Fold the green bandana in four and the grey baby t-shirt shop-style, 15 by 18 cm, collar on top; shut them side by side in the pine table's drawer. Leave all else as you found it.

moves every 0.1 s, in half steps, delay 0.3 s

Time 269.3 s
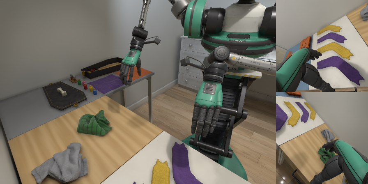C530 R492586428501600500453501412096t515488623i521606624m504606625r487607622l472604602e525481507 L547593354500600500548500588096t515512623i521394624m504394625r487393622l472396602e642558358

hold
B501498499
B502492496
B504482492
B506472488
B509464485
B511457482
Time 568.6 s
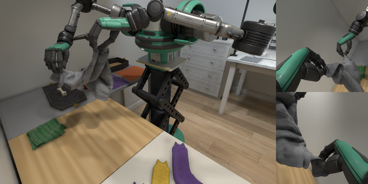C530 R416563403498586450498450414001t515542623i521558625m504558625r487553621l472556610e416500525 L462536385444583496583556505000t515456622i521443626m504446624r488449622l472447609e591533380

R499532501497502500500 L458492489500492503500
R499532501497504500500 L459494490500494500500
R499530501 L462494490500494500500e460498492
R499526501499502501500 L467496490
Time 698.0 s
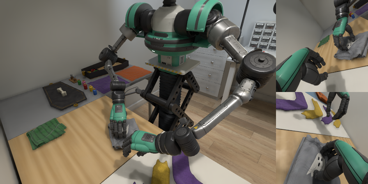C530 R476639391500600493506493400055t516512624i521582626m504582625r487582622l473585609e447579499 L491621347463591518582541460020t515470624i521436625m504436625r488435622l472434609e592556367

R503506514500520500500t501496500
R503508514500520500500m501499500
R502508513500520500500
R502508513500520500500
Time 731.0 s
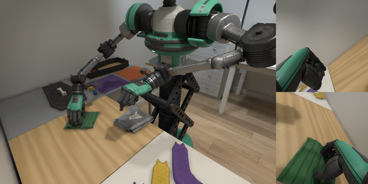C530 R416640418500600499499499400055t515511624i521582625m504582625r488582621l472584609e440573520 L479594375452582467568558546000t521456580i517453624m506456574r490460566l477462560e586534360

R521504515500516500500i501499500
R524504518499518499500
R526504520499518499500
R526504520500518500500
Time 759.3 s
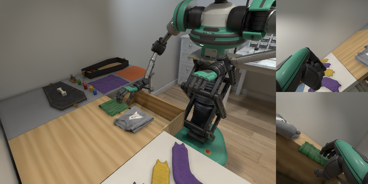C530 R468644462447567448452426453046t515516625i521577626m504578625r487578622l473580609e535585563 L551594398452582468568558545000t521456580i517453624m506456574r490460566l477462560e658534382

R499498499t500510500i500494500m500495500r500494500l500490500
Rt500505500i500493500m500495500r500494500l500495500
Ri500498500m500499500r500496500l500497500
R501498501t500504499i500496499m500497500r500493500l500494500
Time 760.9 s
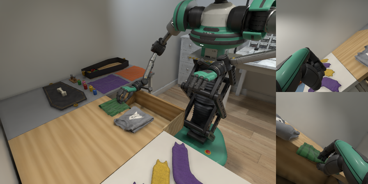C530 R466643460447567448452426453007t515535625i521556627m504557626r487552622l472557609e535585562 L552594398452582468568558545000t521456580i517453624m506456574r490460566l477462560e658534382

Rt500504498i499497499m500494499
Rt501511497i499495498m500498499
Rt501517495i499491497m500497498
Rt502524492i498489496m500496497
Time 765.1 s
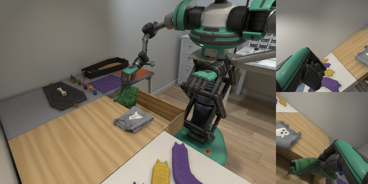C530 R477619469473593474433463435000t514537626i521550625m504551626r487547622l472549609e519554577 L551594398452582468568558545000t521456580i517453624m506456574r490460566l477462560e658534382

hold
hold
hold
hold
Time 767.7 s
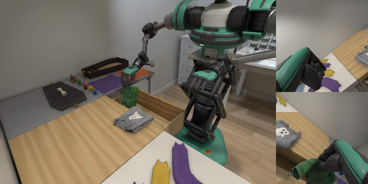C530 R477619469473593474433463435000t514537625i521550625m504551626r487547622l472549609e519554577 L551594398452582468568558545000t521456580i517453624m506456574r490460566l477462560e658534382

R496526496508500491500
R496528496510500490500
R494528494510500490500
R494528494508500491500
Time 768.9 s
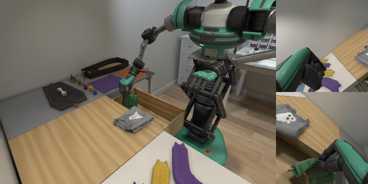C530 R475635467488599489430484431000t514537625i521550625m504551626r487547622l472549609e517563568 L551594398452582468568558545000t521456580i517453624m506456574r490460566l477462560e658534382

R491526492506500494500
R491524492504500496500
R491520492503500497500
R494516494503500497500
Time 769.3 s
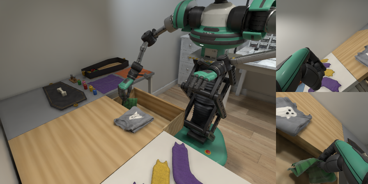C530 R473641465492599492429489431000t514537625i521550625m504551626r487547622l472549609e517566564 L551594398452582468568558545000t521456580i517453624m506456574r490460566l477462560e658534382

R496510496
R499504499501500499500
hold
hold
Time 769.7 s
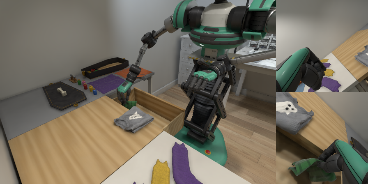C530 R472645464495600495429492430000t514537625i521550625m504551626r487547622l472549609e517569560 L551594398452582468568558545000t521456580i517453624m506456574r490460566l477462560e658534382

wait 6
R501502501
R503506503
R504510504
R506514506
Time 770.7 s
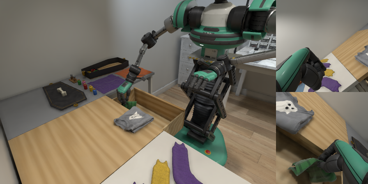C530 R472646464495600495429493430000t514537625i521550625m504551626r487547622l472549609e516569559 L551594398452582468568558545000t521456580i517453624m506456574r490460566l477462560e658534382

R509514508
R512512511
R513510512
R514508514499500501500
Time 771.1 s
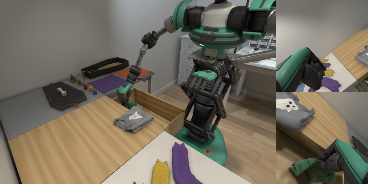C530 R472648465495600495429493430000t514537625i521550625m504551626r487547622l472549609e517570560 L551594398452582468568558545000t521456580i517453624m506456574r490460566l477462560e658534382

R516508515
R517508517
R517508517499500501500
R517508517e503494514
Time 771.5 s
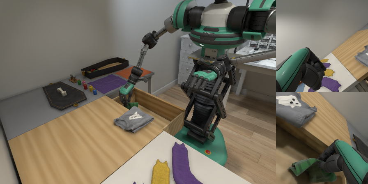C530 R475650467495600494429493430000t514537625i521550625m504551626r487547622l472549609e518570562 L551594398452582468568558545000t521456580i517453624m506456574r490460566l477462560e658534382

R517508517497500503500
R516508515
R516510515497500503500
R516508515497500503500
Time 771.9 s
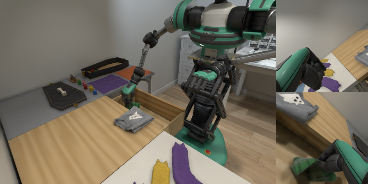C530 R478652470494600494429491431000t514537625i521550626m504551626r487547622l472549609e520570565 L551594398452582468568558545000t521456580i517453624m506456574r490460566l477462560e658534382

R516510515497500503500
R516510515497500503500
R517510514497500503500
R516510515497500503500
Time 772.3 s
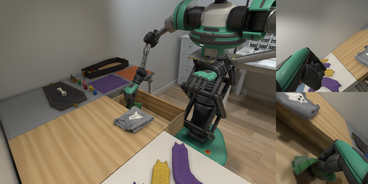C530 R482653473492599492429488431000t514537625i521550626m504551626r487547622l472549609e522569568 L551594398452582468568558545000t521456580i517453624m506456574r490460566l477462560e658534382

R516510515497500503500
R516512515496500504500
R516512515496500504500
R516512515496500504500
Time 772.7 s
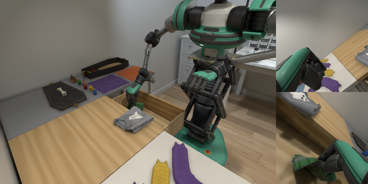C530 R484655476490599490429485431000t514537625i521550626m504551626r487547622l472549609e524570571 L551594398452582468568558545000t521456580i517453624m506456574r490460566l477462560e658534382

R514510514
R514512514497500503500
R514512514496498504500
R516514515496500504500
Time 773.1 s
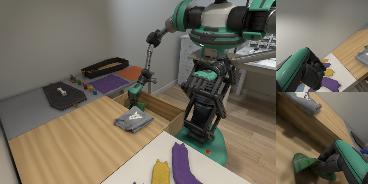C530 R487658479487598487429482432000t514537625i521550626m504551626r487547622l472549609e528571574 L551594398452582468568558545000t521456580i517453624m506456574r490460566l477462560e658534382

R514512514497500503500
R513510512497500503500
R509508508
R507506504499500501500
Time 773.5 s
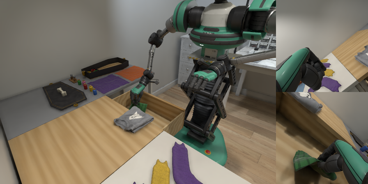C530 R490660482485598485430478432000t514537625i521550626m504551625r487547622l472549609e531573576 L551594398452582468568558545000t521456580i517453624m506456574r490460566l477462560e658534382

hold
R501500501
hold
R500500500
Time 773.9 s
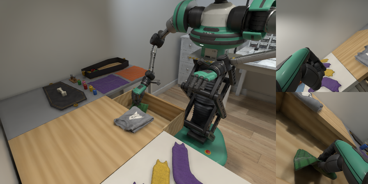C530 R492662484483597483430476432000t514537625i521550626m504551625r487547622l472549609e534574578 L551594398452582468568558545000t521456580i517453624m506456574r490460566l477462560e658534382

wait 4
R499502499
R497504500501500499500
R497510497504500496500
R494512497506500494500
R496516496506500494500
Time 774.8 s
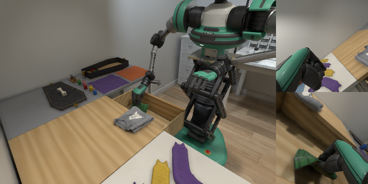C530 R492662484483597483430476432000t514537625i521550626m504551625r487547622l472549609e535574577 L551594398452582468568558545000t521456580i517453624m506456574r490460566l477462560e658534382

R496518496507500493500
R496520496507500493500
R494518494507500493500
R496520496507500493500
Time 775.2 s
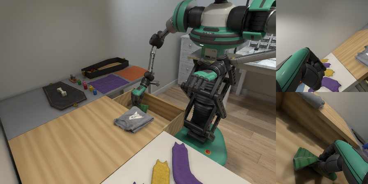C530 R491665483486598486430480432000t514537625i521550626m504551626r487547622l472549609e533575575 L551594398452582468568558545000t521456580i517453624m506456574r490460566l477462560e658534382

R496520496506500494500
R497520497506500494500
R497520497504500496500
R497520497504500496500
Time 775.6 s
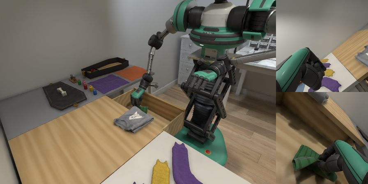C530 R491669482491599491429487431000t514537625i521550626m504551626r487547622l472549609e530576571 L551594398452582468568558545000t521456580i517453624m506456574r490460566l477462560e658534382

R499520499504500496500
R499518499504500496500
R499516499504500496500
R499512499
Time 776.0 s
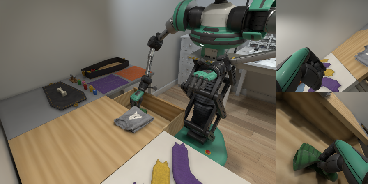C530 R490673482495600494429492430000t514537625i521550626m504551626r487547622l472549609e529577568 L551594398452582468568558545000t521456580i517453624m506456574r490460566l477462560e658534382

R499508499501500499500
R500504500e494498494
hold
hold
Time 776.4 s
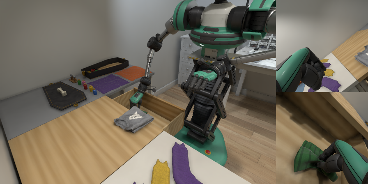C530 R490677482497600497429496430000t514537625i521550626m504551626r487547622l472549609e528578565 L551594398452582468568558545000t521456580i517453624m506456574r490460566l477462560e658534382

hold
hold
R501498501503500497500
R503496503504500496500
R503494503506502494500
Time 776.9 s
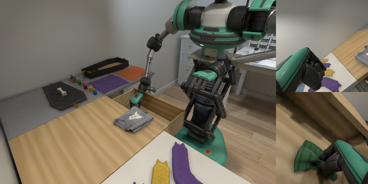C530 R490677481498600497429496430000t514537625i521550626m504551626r487547622l472549609e527578565 L551594398452582468568558545000t521456580i517453624m506456574r490460566l477462560e658534382

R504492504507502493500
R506490506510500490500
R509492508511500488500
R507492510511500488500
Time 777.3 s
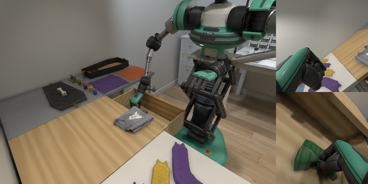C530 R491677482501600500428500430000t514537625i521550626m504551626r487547622l472549609e526577565 L551594398452582468568558545000t521456580i517453624m506456574r490460566l477462560e658534382

R510494510511500488500
R510496510511500488500
R510498510512500487500
R510498510512500487500
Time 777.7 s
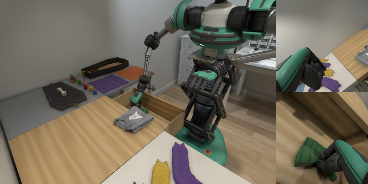C530 R493675484508599507429511431000t514537625i521550626m504551626r487547622l472549609e523574564 L551594398452582468568558545000t521456580i517453624m506456574r490460566l477462560e658534382

R510500510511500488500
R512502511511500488500
R512504511511500488500
R512506511511500488500
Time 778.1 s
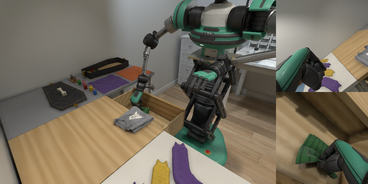C530 R495675486517597516430523432000t514537625i521550626m504551626r487547622l472549609e520572563 L551594398452582468568558545000t521456580i517453624m506456574r490460566l477462560e658534382

R513508512511500488500
R512508511511500488500
R510506510510500490500
R507504507507500493500
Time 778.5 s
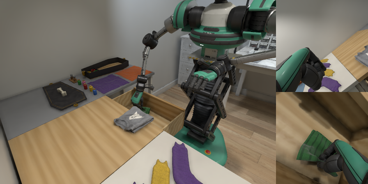C530 R498676489524594523432533434000t514537625i521550626m504551626r487547622l472549609e519571561 L551594398452582468568558545000t521456580i517453624m506456574r490460566l477462560e658534382

R506504506507500496500
R503502503
hold
hold
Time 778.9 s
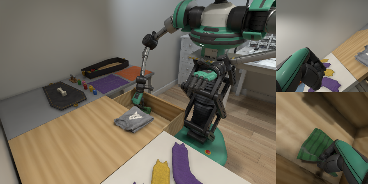C530 R500677491530591529435542437000t514537625i521550626m504551626r487547622l472549609e519572559 L551594398452582468568558545000t521456580i517453624m506456574r490460566l477462560e658534382

R500500500
hold
Rt503520493i499491497m500496498r500502500l500501500
R497502497497500503500t502508496i500500499m500503499r500508500l499507500
R496502496t501495499i500507499m500511500r499519502l501512500
R494502494496500504500t501490500i500513500m501513500r500513500l500516500
R494500494t501488500i500514499r501508499l500511500
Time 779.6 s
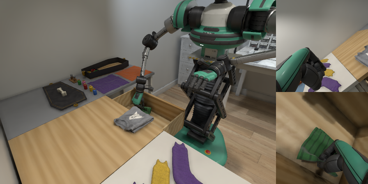C530 R500677491530591530435542437000t514538625i521551626m504552626r487547622l472549609e519572559 L551594398452582468568558545000t521456580i517453624m506456574r490460566l477462560e658534382

Rt500493500i500509500r501504499l500507500
Rt500498500i500502500m500501500
Rr500502500
R500498500
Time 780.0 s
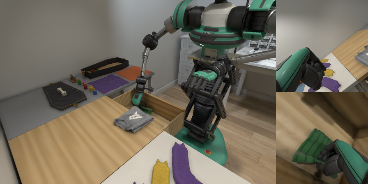C530 R499678490528592528434539436018t515530625i521563625m504564625r487562622l472565609e519572559 L551594398452582468568558545000t521456580i517453624m506456574r490460566l477462560e658534382

R501496501
R501492501
R501490501
R501486501
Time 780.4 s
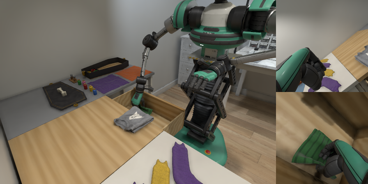C530 R499678490528592528434539436022t515528625i521565625m504565625r488566622l472568609e519572559 L551594398452582468568558545000t521456580i517453624m506456574r490460566l477462560e658534382

R501484501
R501480501
R500478500497500500500
R500476500496500501500
